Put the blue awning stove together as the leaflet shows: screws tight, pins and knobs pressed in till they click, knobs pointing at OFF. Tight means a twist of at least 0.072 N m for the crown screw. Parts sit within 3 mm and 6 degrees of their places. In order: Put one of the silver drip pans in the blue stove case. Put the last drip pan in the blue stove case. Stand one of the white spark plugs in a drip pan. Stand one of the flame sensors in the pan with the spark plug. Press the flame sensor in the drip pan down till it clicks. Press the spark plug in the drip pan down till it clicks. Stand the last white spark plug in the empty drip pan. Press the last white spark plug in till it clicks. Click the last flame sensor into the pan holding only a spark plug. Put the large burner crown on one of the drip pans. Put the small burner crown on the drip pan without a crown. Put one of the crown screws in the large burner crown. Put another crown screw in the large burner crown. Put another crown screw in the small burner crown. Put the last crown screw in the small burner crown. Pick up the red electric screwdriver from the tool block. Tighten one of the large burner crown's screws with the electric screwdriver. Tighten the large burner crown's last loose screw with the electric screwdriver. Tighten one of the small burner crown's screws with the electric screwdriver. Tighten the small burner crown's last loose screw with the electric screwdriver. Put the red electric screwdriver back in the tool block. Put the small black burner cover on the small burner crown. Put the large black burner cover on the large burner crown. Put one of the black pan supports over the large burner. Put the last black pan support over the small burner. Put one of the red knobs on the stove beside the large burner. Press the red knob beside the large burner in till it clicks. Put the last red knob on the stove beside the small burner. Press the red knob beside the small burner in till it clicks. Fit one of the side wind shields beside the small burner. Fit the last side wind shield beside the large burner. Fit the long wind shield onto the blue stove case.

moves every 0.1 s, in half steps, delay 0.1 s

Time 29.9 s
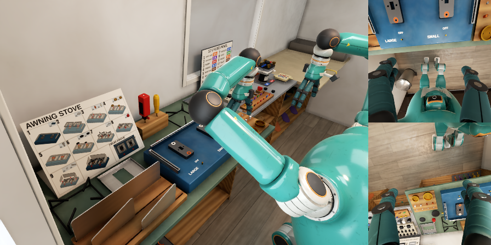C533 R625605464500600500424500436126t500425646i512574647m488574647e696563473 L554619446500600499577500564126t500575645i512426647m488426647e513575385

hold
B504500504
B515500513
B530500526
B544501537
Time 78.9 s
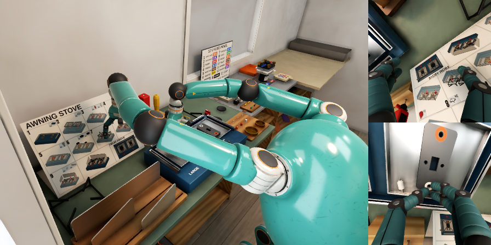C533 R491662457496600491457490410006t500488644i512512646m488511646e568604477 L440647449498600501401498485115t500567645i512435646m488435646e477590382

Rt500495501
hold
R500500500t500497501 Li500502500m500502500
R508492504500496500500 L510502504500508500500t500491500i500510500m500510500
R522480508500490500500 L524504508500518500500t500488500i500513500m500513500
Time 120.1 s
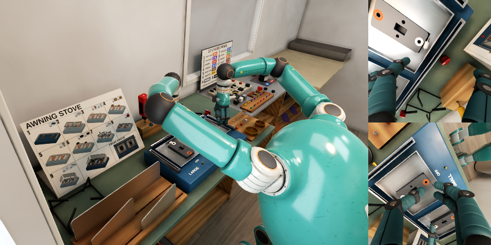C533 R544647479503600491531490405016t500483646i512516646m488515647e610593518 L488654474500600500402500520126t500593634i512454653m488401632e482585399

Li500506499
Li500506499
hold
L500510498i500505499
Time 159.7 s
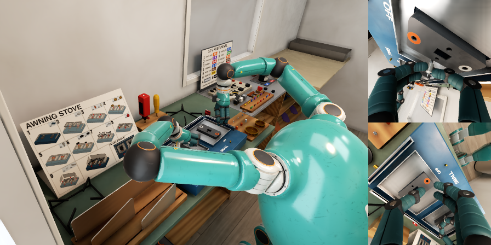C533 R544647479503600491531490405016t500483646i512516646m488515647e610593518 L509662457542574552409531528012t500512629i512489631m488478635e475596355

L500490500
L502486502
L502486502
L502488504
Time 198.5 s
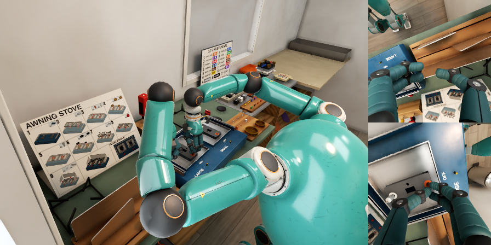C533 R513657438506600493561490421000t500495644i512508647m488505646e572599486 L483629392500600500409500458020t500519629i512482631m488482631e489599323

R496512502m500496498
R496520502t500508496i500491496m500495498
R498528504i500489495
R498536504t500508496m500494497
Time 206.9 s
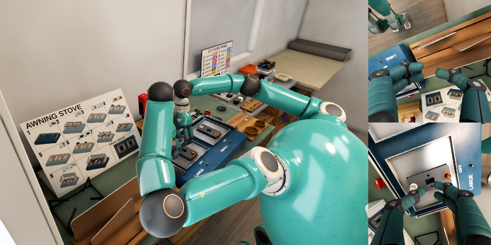C533 R501654447507599492561489421016t500483646i512516647m488516646e568600479 L483629392500600500409500458020t500519629i512482631m488482631e489599323

R464500528502500502500
R480500516
hold
hold
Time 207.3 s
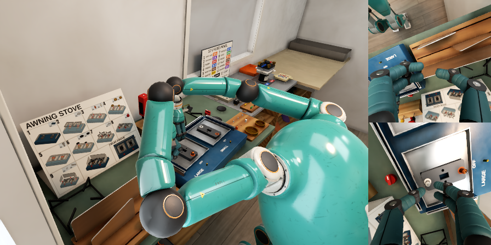C533 R494654452507599492561490421016t500483646i512516647m488516646e564602470 L483629392500600500409500458020t500519629i512482631m488482631e489599323

hold
hold
R498508500
R498514502
R500518502
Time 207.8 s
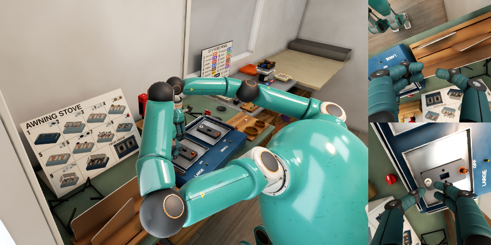C533 R494655452506600493561490421016t500483646i512516647m488516646e564602470 L483629392500600500409500458020t500519629i512482631m488482631e489599323

R500518502
hold
hold
hold
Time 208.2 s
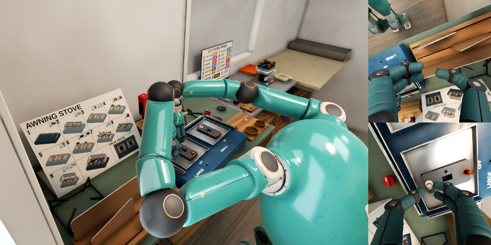C533 R494658452506600493561490421016t500483646i512516647m488516646e564604471 L483629392500600500409500458020t500519629i512482631m488482631e489599323

Rt500505500i500494500m500496500
hold
Rt500505500i500494500m500496500
Rt500505500i500494500m500495500
Rt500505500i500494500m500495500
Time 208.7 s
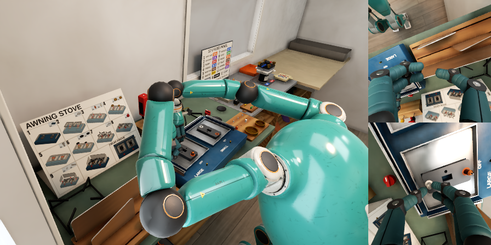C533 R494658452506600493561490421007t500487646i512511647m488513646e564604471 L483629392500600500409500458020t500519629i512482631m488482631e489599323

Rt500505500i500494500m500495500
Rt500505500m500495500
R500502500t500501499i500498499m500499500
Rt500505497i500494497m500497498
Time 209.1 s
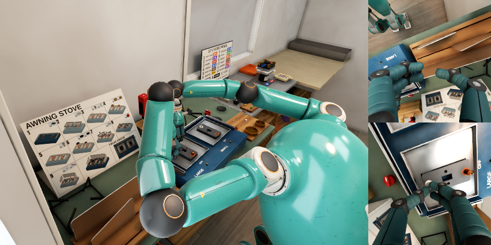C533 R494658452506600493561490421000t500492646i512507648m488507647e564604471 L483629392500600500409500458020t500519629i512482631m488482631e489599323

hold
Rt500507498i500492497m500497499
Rt500506498m500497499
Rt500507497i500491496m500497499
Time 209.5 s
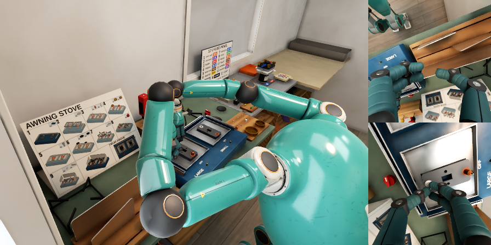C533 R494658452506600493561490421000t500494645i512506647m488505645e564604471 L483629392500600500409500458020t500519629i512482631m488482631e489599323

R498508498t500508497m500496499
R496514498i500490496
R496522500t500509496i500489495m500496498
R498528502i500488495m500495498
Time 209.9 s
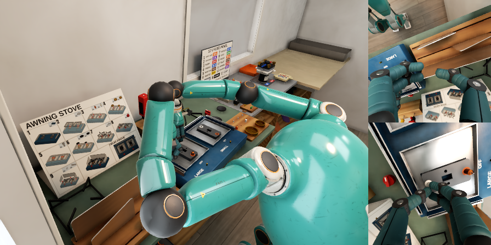C533 R494658452506600493561490421000t500496644i512508648m488504645e564604470 L483628392500600500409500458020t500519629i512482631m488482631e489599323

R498528502t500509495i500487494m500494497
Ri500485494
hold
hold
R496524502
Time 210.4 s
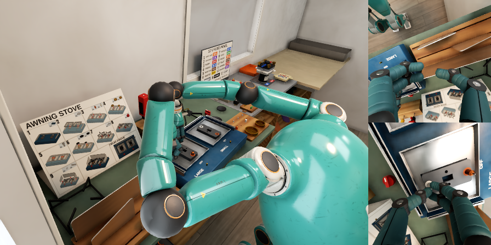C533 R494659452506600493561490421000t500497643i512509647m488504645e564605470 L484629392500600500409500458020t500519629i512482631m488482631e489599323

R494526502
R494526502
R494526502
Rt500510495m500493497
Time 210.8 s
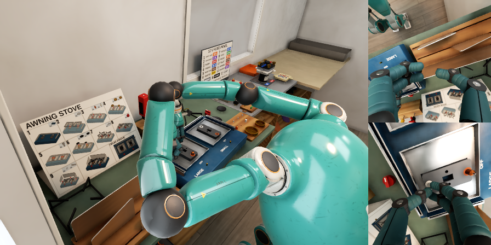C533 R494659452506600492561490421000t500497643i512509647m488504645e564605470 L484628392500600500409500458020t500519629i512482631m488482631e489599323

R494526502
Rt500511494i500483493m500492496
hold
Rt500513494i500481493m500491496
R494528504
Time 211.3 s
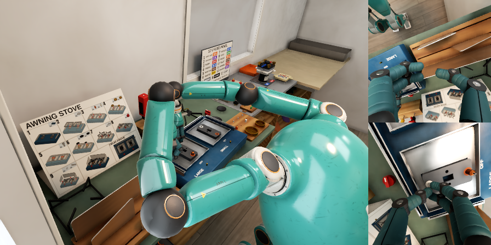C533 R494659452507599492561490421000t500497643i512509647m488503645e564605469 L484628392500600500409500458020t500519629i512482631m488482631e489599323

R492530504t500514492i500480492m500490495
hold
Rt500516492i500479491m500489495
hold
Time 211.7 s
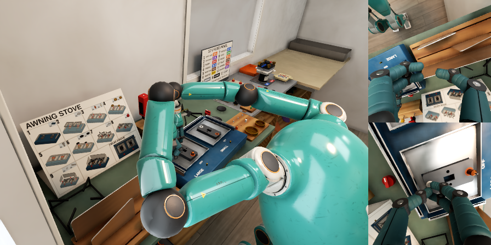C533 R493660453507599492561490421000t500498644i512509648m488502645e563606469 L484628392500600500409500458020t500519629i512482631m488482631e489599323

Rt500517490i500477490m500488494
R494522502t500513493i500482493m500491496
R496514502t500504498i500494498m500497499
R496504500t500499500i500501500m500501500
R498500498t500497500i500502500m500502500
R500498498t500496500i500504500m500503499
Rt500496500i500505500m500504500
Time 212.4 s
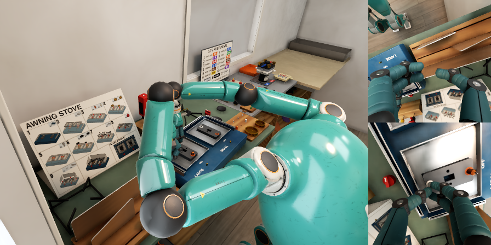C533 R493659453507599493561490421000t500496644i512510647m488504645e563605469 L483629392500600500409500458020t500519629i512482631m488482631e489600323

Rt500490501i500509500m500509501
Rt500491501i500505499m500509501
Rt500492501i500502499m500507501
Rm500504501
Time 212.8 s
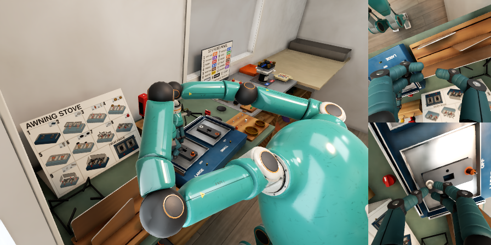C533 R493659452506600493561490421010t500487645i512517647m488511646e564605469 L483629392500600500409500458020t500519629i512482631m488482631e489599323

R500496500t500497501i500501500m500504501
R500474500i500501500
R504452502m500502500
R524454518t500499500
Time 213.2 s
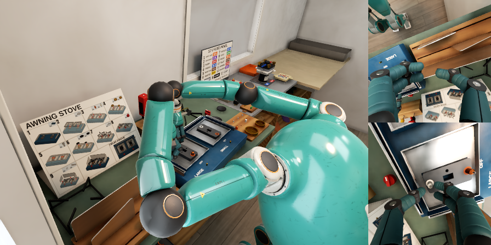C533 R493657453506600492561490421017t500483646i512517647m488516647e564604469 L483629392500600500409500458020t500519629i512482631m488482631e489599323

R548470538500502502500
R566486552
R578496562500502500500
R582502562
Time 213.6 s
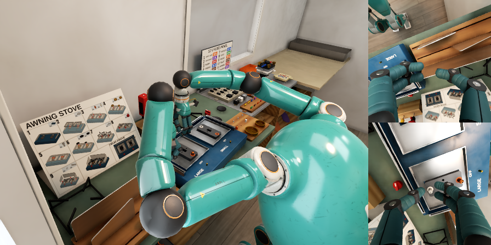C533 R502649460504600493560492421018t500482646i512517647m488517646e572598485 L483629392500600500409500458020t500519629i512482631m488482631e489599323

R584502564502500500500
R582502564
R582500564500502498500
R582502564500502498500
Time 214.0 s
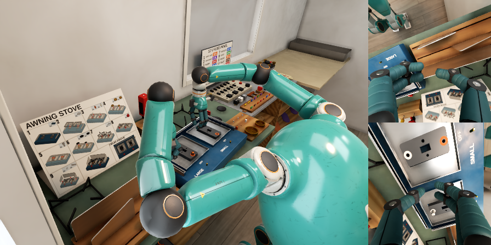C533 R520649475503600495560494420018t500482646i512517647m488517646e589596506 L483629392500600500409500458020t500519629i512482631m488482631e489599323

R582502564502500500500
R582502564502500500500e588492546
R584500566
R582500564500502500500
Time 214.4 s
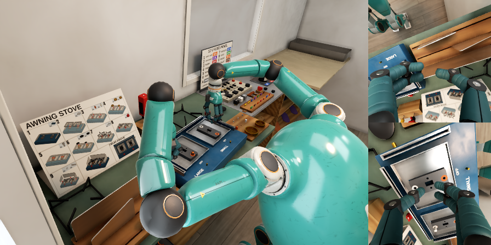C533 R538649489502600496559496419018t500482646i512517647m488517646e607595518 L483629392500600500409500458020t500519629i512482631m488482631e490599323

R582500564502502500500
R582500566
R582502566
R582510564502502500500
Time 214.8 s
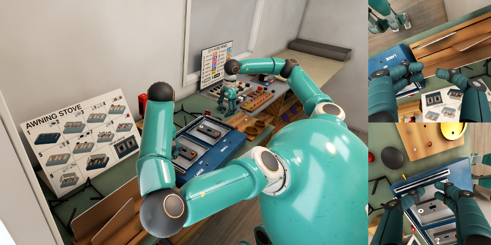C533 R556649504502600497558497419018t500482646i512517647m488517646e628596524 L483629392500600500409500458020t500519629i512482631m488482631e490599323

R582520564
R576532562502500500500
R574544560502500500500
R570552554502502500500
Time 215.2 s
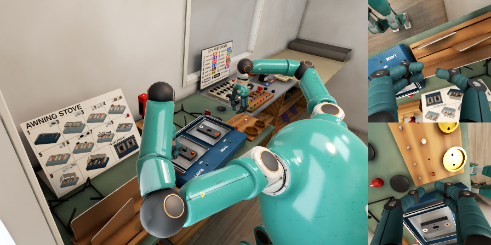C533 R573653518501600498557498418018t500482646i512517647m488517646e648599526 L483629392500600500409500458020t500519629i512482631m488482631e490599323

R566556552502502502500e568510488
R554552544
R540538532502500500500
R524522518
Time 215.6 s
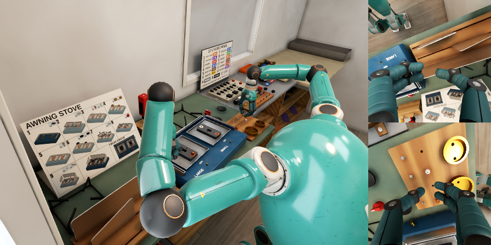C533 R587665530500600499557500418018t500482646i512517647m488517646e662602524 L483629392500600500409500458020t500519629i512482631m488482631e489600323

R508510506
hold
hold
hold
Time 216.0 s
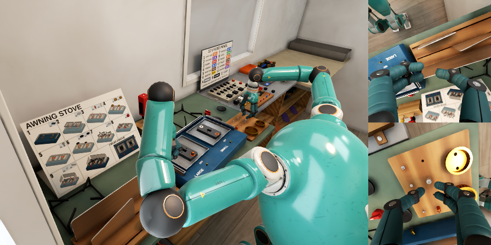C533 R590668532500600500557500418018t500482646i512517647m488517646e665602523 L483629392500600500409500458020t500519629i512482631m488482631e489600323

R502516502
R502534504500502500500
R502540502
R500532502
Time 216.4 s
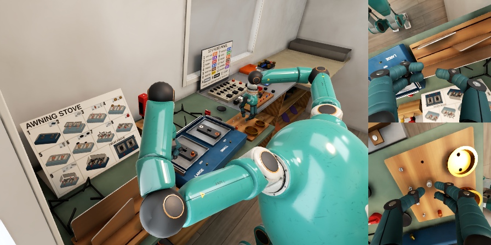C533 R590673533500600500556500417018t500482646i512517647m488517646e665604523 L483629392500600500409500458020t500519629i512482631m488482631e489600323

R500518500
hold
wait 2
Rt500505500i500495500m500495500
hold
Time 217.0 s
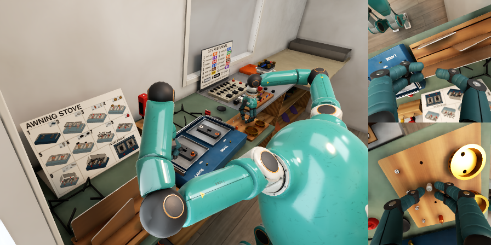C533 R590676533500600500556500417018t500482646i512517647m488517646e664605524 L483629392500600500409500458020t500519629i512482631m488482631e489600323

Rt500505500i500495500
Rt500505500i500495500m500495500
Rt500505500i500495500m500495500
Rt500501500i500498500m500495500
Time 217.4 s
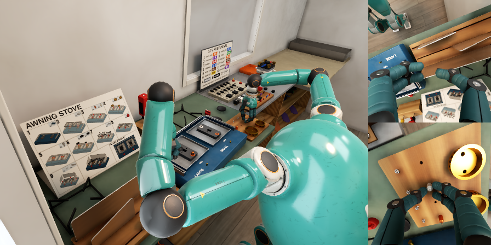C533 R590676533500600500556500417008t500487646i512512647m488512646e664605524 L483629392500600500409500458020t500519629i512482631m488482631e489600323

Ri500500499m500495500
Rt500502499i500498499m500498500
Rt500506498i500495498m500499499
Rt500507498m500499499
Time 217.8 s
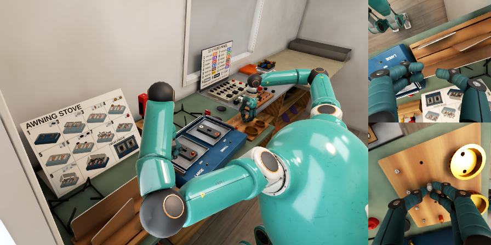C533 R590676533500600500556500417004t500488646i512512647m488507647e664605524 L483629392500600500409500458020t500519629i512482631m488482631e489600323

Ri500494498
Rt500504498
hold
hold
R500488500
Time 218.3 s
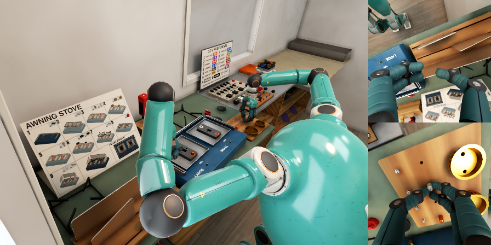C533 R590676533500600500556500417002t500490645i512512647m488506646e664605524 L483629392500600500409500458020t500519629i512482631m488482631e489600323

R500478500
R500482500
hold
hold
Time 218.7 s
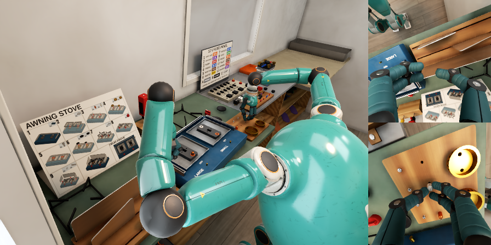C533 R590673533500600500556500417002t500490645i512512647m488506646e665604524 L483629392500600500409500458020t500519629i512482631m488482631e489600323

hold
R490482494t500509496i500489496m500496498
R478462488t500517492i500484493m500490495
R456450476498498498500t500522489i500479491m500486493
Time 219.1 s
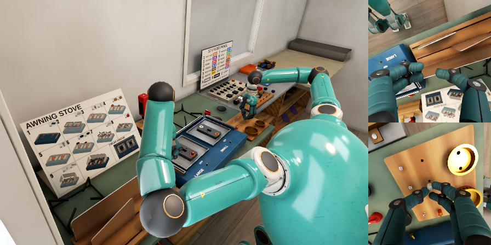C533 R589670532500600500556500417000t500491645i512512647m488504645e664604524 L483629392500600500409500458020t500519629i512482631m488482631e489600323

R440444464t500520489i500478490e442480510
R430442458496498498500
R424446456496498498500i500476489
R420456452
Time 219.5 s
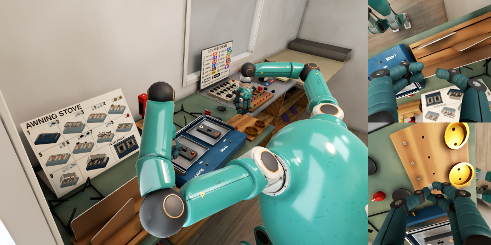C533 R576658524502600498557497418000t500493644i512513647m488499643e653600525 L483629392500600500409500458020t500519629i512482631m488482631e489599323

R416466450498498498500t500518490
R414480448496496498500
R414490448e406490488
R412496448498498500500
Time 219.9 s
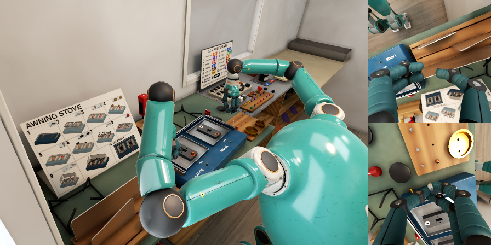C533 R555652511504600496559494419000t500493644i512513647m488499643e628598525 L483629392500600499409500458020t500519629i512482631m488482631e489599323

R412500448498498498500
R412500448498498498500
R412500448498498500500
R424506454498498500500
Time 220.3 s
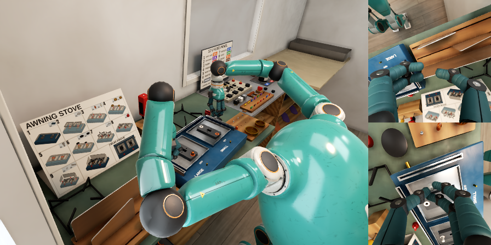C533 R538651501505600494560492420000t500493644i512513647m488499643e612598521 L483629392500600499409500458020t500519629i512482631m488482631e489599323

R436512462498498500500
R450518472
R464522480
R482516490500500500500
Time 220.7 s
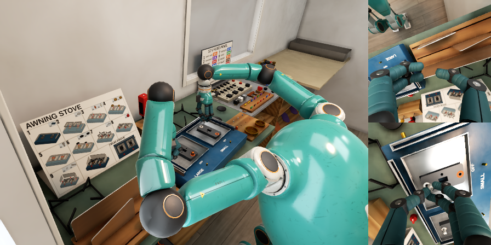C533 R526655492506600493561491421000t500493644i512513647m488499643e597600513 L483629392500600500409500458020t500519629i512482631m488482631e489599323

hold
Rt500518491i500475488
hold
hold
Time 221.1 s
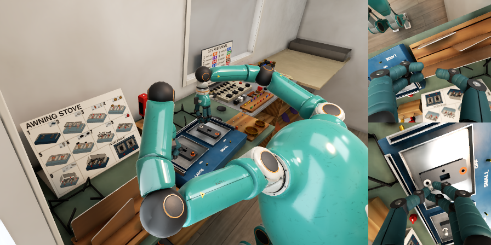C533 R524656492506600493561490421000t500493644i512513647m488499643e595601512 L483629392500600500409500458020t500519629i512482631m488482631e489599323

R500504504
R498510506
R498512506
R498510500
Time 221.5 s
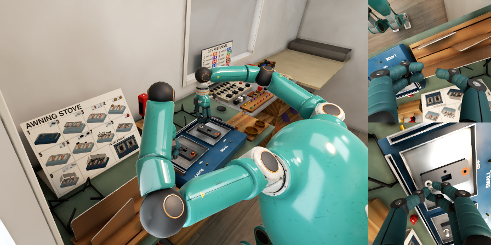C533 R524657492506600492561490421000t500493645i512512647m488499643e595602512 L483629392500600500409500458020t500519629i512482631m488482631e489599323

R498510500
R498512500
R498516502
R498520502
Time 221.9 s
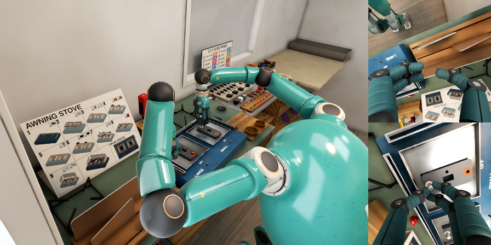C533 R524659492506600493561490421000t500493645i512512647m488499643e594603512 L483629392500600500409500458020t500519629i512482631m488482631e489599323

R498516502
R498512502
hold
hold
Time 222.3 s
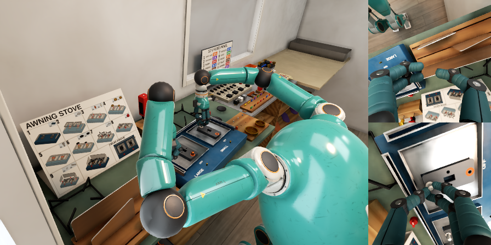C533 R523660492506600492561490421000t500493645i512512647m488498642e594604512 L483629392500600500409500458020t500519629i512482631m488482631e489599323

R500506502t500509496i500487495m500496498
R500502502t500501500i500500501m500501500
Rt500499500i500501500m500502500
Rt500498499i500502500m500503500
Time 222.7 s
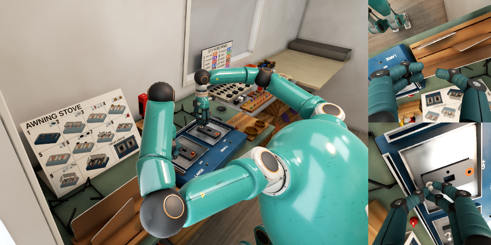C533 R523660493506600492561490421000t500492645i512514648m488499643e594603512 L483629392500600500409500458020t500519629i512482631m488482631e489599323

Rt500496499i500503499m500504500
R500500500t500493500i500504499m500510502
R502488496i500504499m500512503
R502476494t500496501i500501500m500511503
